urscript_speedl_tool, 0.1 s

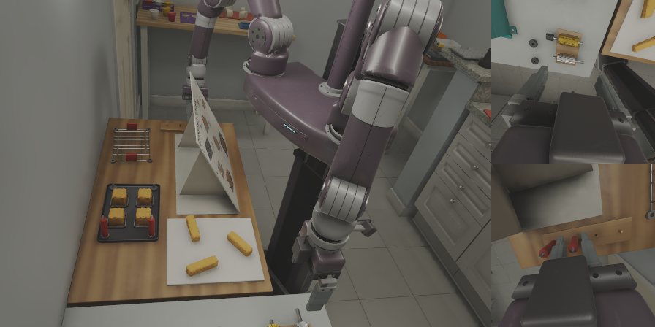R -83 768 1232, 5 94 -32, -99 0 -14, 32. L 213 595 423, 0 100 1, -16 0 99, 94. Base. Camera 822, 10 61 79, 99 -15 0

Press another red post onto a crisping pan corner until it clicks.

speedl(in_tool([0.000, 0.000, 0.000, 0.00, 0.00, 0.00]), a=5) # right
rq_move(169) # right
speedl(in_tool([0.000, 0.000, 0.000, 0.00, 0.00, 0.00]), a=5) # left
rq_move(0) # left
set_base([0.000, 0.000, 0.00])
